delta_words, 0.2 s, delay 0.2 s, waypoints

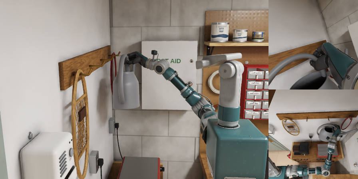R -58 187 1607, -97 23 -3, -16 -59 80, 3, tips 14 37 123, 17 55 124, 4 54 125, -13 53 121, -27 54 109. Camera 997, 0 22 98, 100 1 0

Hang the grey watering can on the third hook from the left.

R left 50 up 30 away 20 tipaway 1 close 3t503526489i502484493m501493496r501496498l500500500
